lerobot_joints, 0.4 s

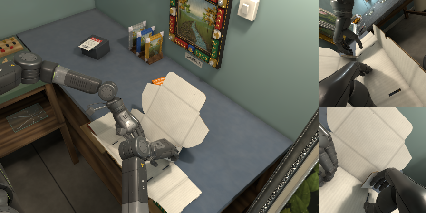R joints 41 26 -52 103 13 -79 51, 525 -101 50, 11 0 -99, 99 3 11, 42, tips 15 18 125, 21 75 125, 4 76 125, -12 76 122, -27 78 109. L joints 74 34 -95 79 109 -45 -55, 492 76 15, 1 -3 -100, -8 100 -3, 96, tips 15 13 122, 21 -106 124, 4 -107 125, -13 -107 122, -28 -104 102. Torso joints 307. Base. Camera 131 -576 928, 45 55 -70, 78 -63 0
{"right_j1.pos": 41.0, "right_j2.pos": 26.0, "right_j3.pos": -51.7, "right_j4.pos": 102.8, "right_j5.pos": 13.5, "right_j6.pos": -78.9, "right_j7.pos": 51.5, "right_grip.pos": 44, "right_thumb_x.pos": 15.0, "right_thumb_y.pos": 18.1, "right_thumb_z.pos": 124.7, "right_index_x.pos": 21.2, "right_index_y.pos": 74.5, "right_index_z.pos": 125.3, "right_middle_x.pos": 4.0, "right_middle_y.pos": 76.1, "right_middle_z.pos": 125.2, "right_ring_x.pos": -12.4, "right_ring_y.pos": 76.3, "right_ring_z.pos": 121.7, "right_little_x.pos": -27.5, "right_little_y.pos": 78.5, "right_little_z.pos": 108.9, "left_j1.pos": 73.9, "left_j2.pos": 33.5, "left_j3.pos": -94.6, "left_j4.pos": 79.1, "left_j5.pos": 109.4, "left_j6.pos": -45.1, "left_j7.pos": -54.5, "left_grip.pos": 100, "left_thumb_x.pos": 15.1, "left_thumb_y.pos": 12.7, "left_thumb_z.pos": 121.9, "left_index_x.pos": 20.9, "left_index_y.pos": -105.7, "left_index_z.pos": 124.1, "left_middle_x.pos": 4.0, "left_middle_y.pos": -106.9, "left_middle_z.pos": 124.8, "left_ring_x.pos": -12.5, "left_ring_y.pos": -106.9, "left_ring_z.pos": 121.6, "left_little_x.pos": -28.1, "left_little_y.pos": -104.4, "left_little_z.pos": 102.2, "t1.pos": 306.8, "forward.pos": 0.0, "left.pos": 0.0, "turn_left.pos": 0.0}

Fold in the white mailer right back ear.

{"right_j1.pos": 41.4, "right_j2.pos": 20.8, "right_j3.pos": -53.8, "right_j4.pos": 95.3, "right_j5.pos": 8.4, "right_j6.pos": -74.2, "right_j7.pos": 52.6, "right_grip.pos": 44, "right_thumb_x.pos": 15.0, "right_thumb_y.pos": 18.1, "right_thumb_z.pos": 124.7, "right_index_x.pos": 21.6, "right_index_y.pos": 74.6, "right_index_z.pos": 125.3, "right_middle_x.pos": 4.0, "right_middle_y.pos": 76.0, "right_middle_z.pos": 125.3, "right_ring_x.pos": -12.4, "right_ring_y.pos": 76.2, "right_ring_z.pos": 121.7, "right_little_x.pos": -27.4, "right_little_y.pos": 78.4, "right_little_z.pos": 108.9, "left_j1.pos": 73.0, "left_j2.pos": 33.1, "left_j3.pos": -94.6, "left_j4.pos": 78.1, "left_j5.pos": 109.7, "left_j6.pos": -45.2, "left_j7.pos": -55.7, "left_grip.pos": 93, "left_thumb_x.pos": 11.9, "left_thumb_y.pos": 6.3, "left_thumb_z.pos": 123.1, "left_index_x.pos": 21.5, "left_index_y.pos": -105.5, "left_index_z.pos": 124.7, "left_middle_x.pos": 4.2, "left_middle_y.pos": -105.6, "left_middle_z.pos": 125.6, "left_ring_x.pos": -12.5, "left_ring_y.pos": -106.9, "left_ring_z.pos": 121.5, "left_little_x.pos": -28.1, "left_little_y.pos": -104.4, "left_little_z.pos": 102.2, "t1.pos": 306.4, "forward.pos": -0.1, "left.pos": 0.1, "turn_left.pos": 0.0}
